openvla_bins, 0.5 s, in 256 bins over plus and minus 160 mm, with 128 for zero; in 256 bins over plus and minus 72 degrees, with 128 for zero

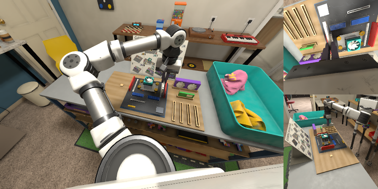R 127 -79 533, 1 63 77, -97 -19 16, 6. Base. Camera 1368, 0 -63 -77

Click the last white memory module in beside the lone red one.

52 85 153 128 128 128 0 128 128 128
